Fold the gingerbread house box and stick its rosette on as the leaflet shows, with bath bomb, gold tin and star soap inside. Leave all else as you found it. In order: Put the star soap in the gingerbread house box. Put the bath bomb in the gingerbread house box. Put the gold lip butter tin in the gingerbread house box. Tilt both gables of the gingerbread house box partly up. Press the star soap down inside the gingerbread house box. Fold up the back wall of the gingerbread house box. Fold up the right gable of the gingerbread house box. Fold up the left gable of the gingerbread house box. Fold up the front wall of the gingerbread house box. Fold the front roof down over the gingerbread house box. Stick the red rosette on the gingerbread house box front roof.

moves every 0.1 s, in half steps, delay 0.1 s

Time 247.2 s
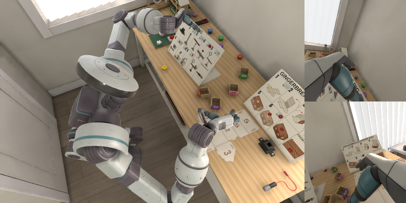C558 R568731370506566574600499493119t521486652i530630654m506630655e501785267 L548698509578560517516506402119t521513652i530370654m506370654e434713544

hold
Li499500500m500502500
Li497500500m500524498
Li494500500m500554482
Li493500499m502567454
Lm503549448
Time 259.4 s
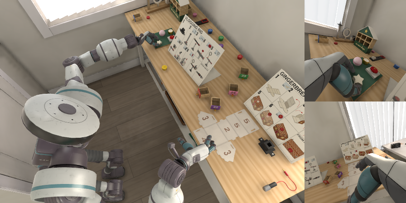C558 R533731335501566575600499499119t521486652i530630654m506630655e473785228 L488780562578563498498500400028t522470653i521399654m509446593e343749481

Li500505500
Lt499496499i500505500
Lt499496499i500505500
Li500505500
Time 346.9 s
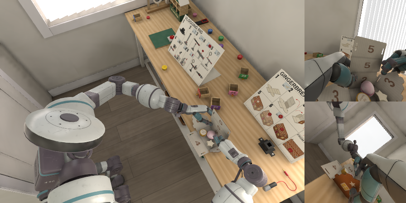C558 R572769343497581558443450565035t523520640i523596641m509554593e513768225 L563773374553563443416536461000t523434648i530415654m506422654e416774454

R494496528500492500500
R494498520t499500500
R495500518500498500500
R494500516
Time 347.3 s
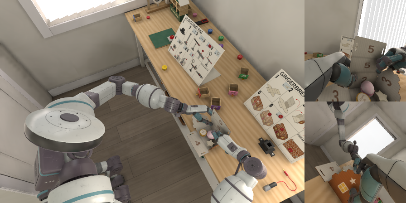C558 R571768349494581558440451563035t523520640i523596641m509554593e516767232 L563773374553563443416536461000t523434648i530415654m506422654e416774454

R495500515
R496502512
R497502507
R498502504
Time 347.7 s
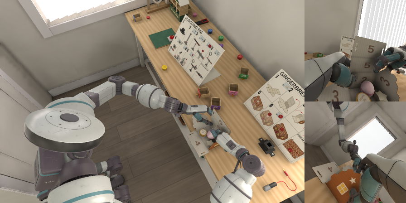C558 R570767351494581558440451563036t523519640i523596641m509554593e516768233 L563773374553563444416536461000t523434648i530415654m506422654e416774454

R502502499
R506498487t499502499
R511496476e502490484
R510496479
hold
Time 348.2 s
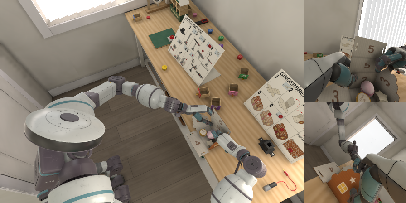C558 R570767350494581558439451562035t523520640i523596641m509554593e516767232 L562773374553563443416536461000t523434648i530415654m506422654e416774454

Rt501500500 L502508499
hold
Rt501501497i501498497 Lt498491496i500510498m501505498
Rt501505494i502495494 L502504499t499497498i500503499m500502499
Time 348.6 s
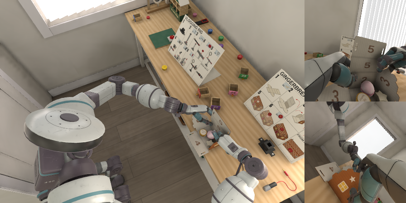C558 R571767348494581558439451562034t523520639i523596641m509554593e516766231 L562773374553563443416536461000t523434648i530415654m506422654e416774454

Rt501508494i502492494 Lt500501500i500499500m500499500
Rt501504497i501496497 L502502499
Rt500502499i500497499 L502502499t500501500m500499500
Ri500497500 Lt500501500i500499500
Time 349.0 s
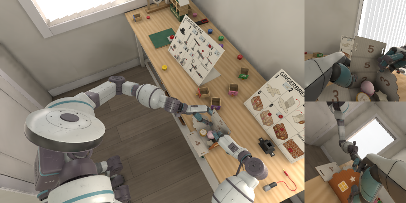C558 R572767348494581558439450562025t524527633i525589635m509554593e516766231 L563773374553563443415536461000t524435648i530413654m506420654e416774454

Rt500501500 L499500503499500503500t499503500i500497500m500497500
Rt500504500 L499488520496500512500t498514502i500492500m500494500
Rt500504499i500497499 L497474540490500521500t498527503i500489500m500490500
Rt500501500i500499500 L498464552489500527500t498531504i500488500m500489500
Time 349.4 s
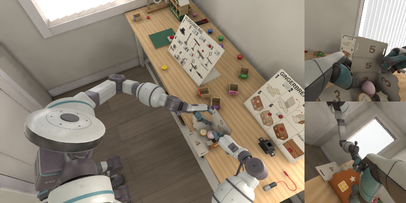C558 R572767348494581558439450562021t524529633i525586635m509554593e516766231 L562772376550565442414530460011t522443650i530408654m506416654e417771456

Rt500500499i500499500 L495466551487502528500t499527503i500489500m500488500
Rt501504499i501495499m500500497 L495464551487502528500t500520501i500489500m500489500
Rt500501500i500501500m500500501 L494468549490502525500t500512500i500493500
Rt500500501m500500501 L492476539502514513500t500507500i500497500m500497500
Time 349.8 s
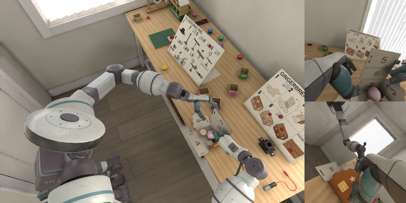C558 R572767348494581558439450562018t524530632i525584635m509554592e516766231 L561766385538567436410512458054t521473653i530395654m506403654e417757464

L490484525511526498500i500501500m500501500e492450524
L487488516515532490500i500502500
L484486513517532486500i500503500m500503500
L481486508519530485500i500503500m500503500
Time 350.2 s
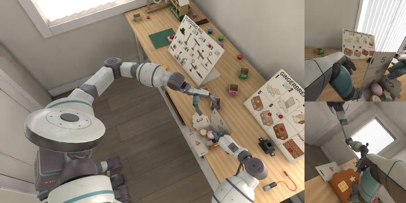C558 R572767348494581558439450562019t524531633i525586635m509554593e516766231 L557762392525572435404512476063t521480653i530394654m506401654e416746469

L480484506519530485500i500503500
L479486501519530485500i500503500
L479488501519530485500i500503500
L477492501518528484500i500503500
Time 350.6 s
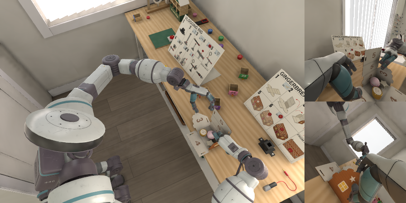C558 R572767348494581558439450562019t524531633i525586635m509554593e516766231 L553759393520578441403525500060t521480653i530397654m506403654e414742471

L478494503518528484500i500503500
L479498501518528481500i500503500
L481500503518528481500i500503500
L481506503518526481500i500503500
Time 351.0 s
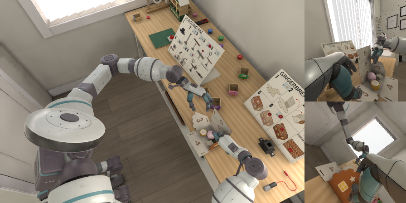C558 R572767348494581558439450562019t524531633i525586635m509554593e516766231 L548758393520583448410536524058t521480653i530401654m506403654e412742472

L483508504517526479500i500503500
L483512504516526477500
L484514505516526477500
L487516506516526477500
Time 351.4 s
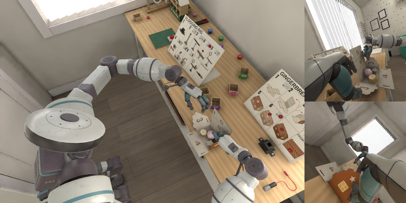C558 R572767348494581558439450562019t524531633i525586635m509554593e516766231 L545760394524586455423545545056t521480653i530404654m506403654e410745472

L489520505516526477500
L489522505514526477500e496522493
L492522505514526477500
L493524504512526475500
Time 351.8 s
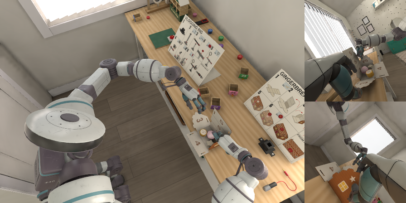C558 R572767348494581558439450562019t524531633i525586635m509554593e516766231 L542764396531586460441551563056t521480653i530404654m506403654e408749470

L495524503511528476500
R499504503 L495528503511528476500
R500506507 L497524499511526476500
R501508509 L498522501509522480500
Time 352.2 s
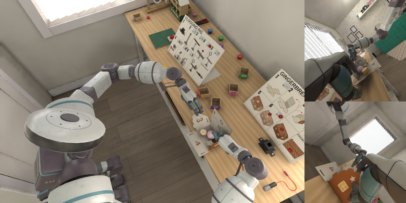C558 R571767348494581558439450562019t524531633i525586635m509554593e516767231 L542769396538583460465553577056t521480653i530404654m506403654e409756467

R502506506 L500514500506518487500
R501504504 L500508500503510493500
hold
hold
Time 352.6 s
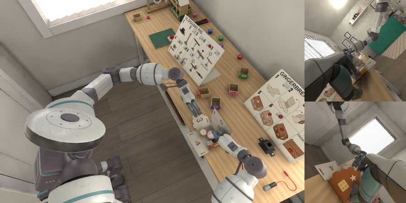C558 R572768349493581558439450562019t524531633i525586635m509554593e516767232 L542771396541581458478553582056t521480653i530404654m506403654e410761465

L500500500
L501502497
L505512485500502500500e508500497
L505522471500504500500
L511518462
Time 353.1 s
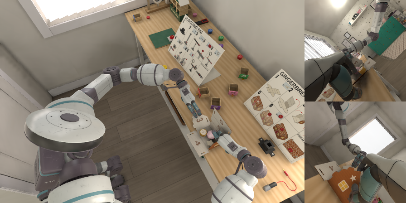C558 R572768349494581558439451562019t524530633i525586635m509554593e516767232 L542773394541581458479553582056t521480653i530404654m506403654e411761465

R500502500 L515504461500502500500
L517484467500502500500
L517472472500504500500
L520468475500504500500
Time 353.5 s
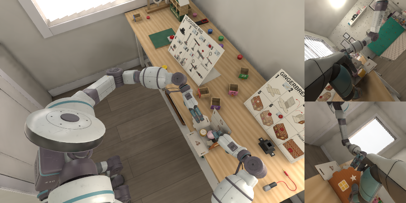C558 R572768349494581558439450562019t524530633i525586635m509554593e516767232 L545772387540581457481553582056t521480653i530404654m506403654e416762462

L525470476500504500500
L530474473500504500500
L531478470500504500500e546488487
L530482469500504500500
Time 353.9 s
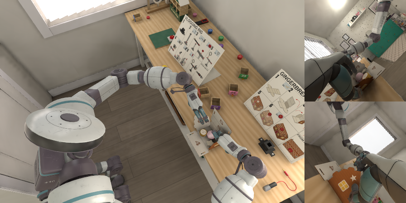C558 R572768349494581558439451562019t524530633i525586635m509554593e516767232 L551766381538581456483553583056t521480653i530404654m506403654e424761459

L529486471500504500500
L525492472500506500500
L520494475
L514498477
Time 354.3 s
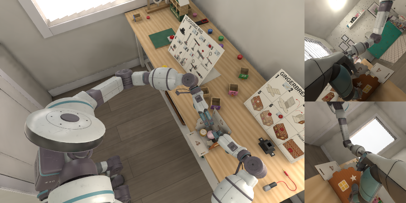C558 R572768349494581558439451562019t524530633i525586635m509554593e516767232 L556764376537581455486553584056t521480653i530404654m506403654e433760456

L511498483
L507500486
L507500486
L506500484
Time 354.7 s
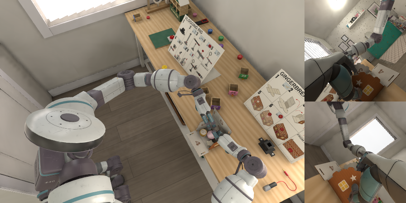C558 R572768349494581558439451562019t524530633i525586635m509554593e516767232 L558764372536581455486553584056t521480653i530404654m506403654e436760454

L506500487
L505500490
R500500500 L505500492t500499501
hold
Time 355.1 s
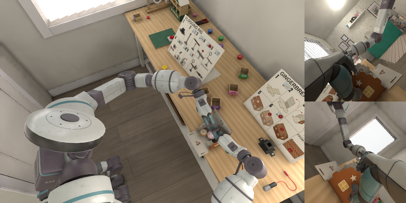C558 R572768349494581558439451562020t524530634i525586635m509554593e516767232 L559764370536581455486553584058t521482653i530404654m506403654e438760453

L501502494499502498500t501497500
Lt501496500
Rt500501499 L501504497t501495500
Lt501494500
hold
R497498499t499499499i499502500 L499500498t500494500
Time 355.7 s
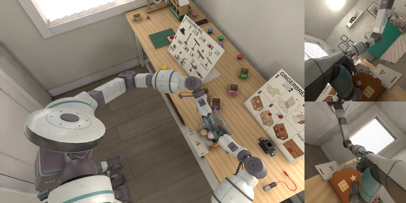C558 R572768349494581558439451562020t525530633i525586635m509554593e516767232 L559764369537581455487553584059t521483654i530404654m506403654e438760452

R492486488t499495499i499505500 L487490509e489492512
R488474474500502500500t496491504i499508504 L473478520
R484466465t497488511i497510510 L462468530t500499499
R484468460499504503500t496489516i497509514 L460470526t500502499
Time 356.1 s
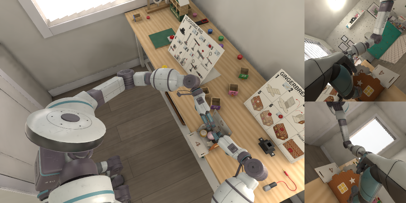C558 R570765346494581558440451563030t522523635i524593637m509554593e516767229 L556761372537581455487553584053t522477654i530404654m506403654e436759455

R495478448501512509500t500491515i498507514 L460478516498486501500
R510490434504520517500t501492510i499510510e470502436 L460484500498470501500t500503500
R517492424505524518500t502492504i500508504e466502434 L459482484498462501500
R523492425503524519500t501489501i500512501e470498439 L459478474497462502500
